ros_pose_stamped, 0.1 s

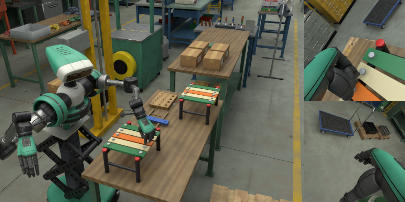R 287 -577 305, 0 1 -100, 70 -71 0, 96, tips 15 -12 123, 21 106 124, 4 106 125, -13 107 122, -28 104 102. L 609 -102 190, 0 0 -100, -85 52 -1, 0, tips 21 -44 80, 17 -48 125, 6 -43 75, -10 -40 66, -22 -39 60. Base. Camera 1175 -1304 1179, -35 80 -48, 92 39 -2
right_pose: {position: {x: 0.2871, y: -0.5771, z: 0.3046}, orientation: {x: -0.926, y: -0.377, z: -0.002, w: 0.003}}
right_gripper: {position: 0.0960}
right_thumb: {thumb_x: 0.0150, thumb_y: -0.0120, thumb_z: 0.1231}
right_index: {index_x: 0.0211, index_y: 0.1057, index_z: 0.1242}
right_middle: {middle_x: 0.0040, middle_y: 0.1063, middle_z: 0.1253}
right_ring: {ring_x: -0.0125, ring_y: 0.1067, ring_z: 0.1216}
right_little: {little_x: -0.0281, little_y: 0.1044, little_z: 0.1022}
left_pose: {position: {x: 0.6095, y: -0.1024, z: 0.1903}, orientation: {x: -0.488, y: 0.873, z: -0.003, w: 0.001}}
left_gripper: {position: 0.0000}
left_thumb: {thumb_x: 0.0209, thumb_y: -0.0437, thumb_z: 0.0803}
left_index: {index_x: 0.0171, index_y: -0.0482, index_z: 0.1246}
left_middle: {middle_x: 0.0061, middle_y: -0.0433, middle_z: 0.0745}
left_ring: {ring_x: -0.0101, ring_y: -0.0400, ring_z: 0.0665}
left_little: {little_x: -0.0225, little_y: -0.0392, little_z: 0.0598}
base: {forward: 0.0000, left: 0.0000, turn_left: 0.000}

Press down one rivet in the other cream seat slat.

right_pose: {position: {x: 0.2866, y: -0.5765, z: 0.3053}, orientation: {x: -0.926, y: -0.378, z: -0.002, w: 0.003}}
right_thumb: {thumb_x: 0.0149, thumb_y: -0.0120, thumb_z: 0.1231}
left_pose: {position: {x: 0.6103, y: -0.0668, z: 0.1914}, orientation: {x: -0.511, y: 0.860, z: -0.003, w: 0.001}}
left_thumb: {thumb_x: 0.0218, thumb_y: -0.0439, thumb_z: 0.0805}
left_index: {index_x: 0.0171, index_y: -0.0485, index_z: 0.1247}
left_middle: {middle_x: 0.0059, middle_y: -0.0428, middle_z: 0.0751}
left_ring: {ring_x: -0.0101, ring_y: -0.0400, ring_z: 0.0664}
left_little: {little_x: -0.0224, little_y: -0.0392, little_z: 0.0597}
base: {forward: 0.0000, left: 0.0001, turn_left: 0.000}
